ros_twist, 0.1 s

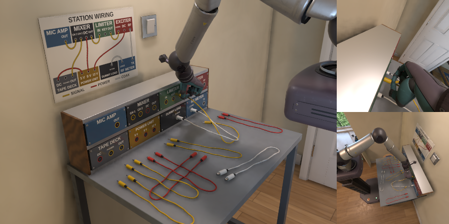R 645 -143 128, 24 -2 -97, -4 -100 1, 0, tips 16 39 106, 19 53 109, 6 46 63, -10 43 55, -22 42 50. Base. Camera -76 785 594, 61 -68 -41, -76 -65 -3

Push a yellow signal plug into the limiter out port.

twist: {linear: {x: -0.046, y: -0.019, z: -0.012}, angular: {x: 0.00, y: 0.00, z: 0.00}}
gripper: {position: 0.000}
thumb: {thumb_x: -0.006, thumb_y: -0.055, thumb_z: 0.045}
index: {index_x: -0.010, index_y: 0.053, index_z: 0.046}
middle: {middle_x: 0.000, middle_y: 0.000, middle_z: 0.019}
ring: {ring_x: 0.001, ring_y: -0.013, ring_z: 0.017}
little: {little_x: -0.001, little_y: -0.005, little_z: 0.011}
cmd_vel: {linear: {x: 0.000, y: 0.000}, angular: {z: 0.00}}
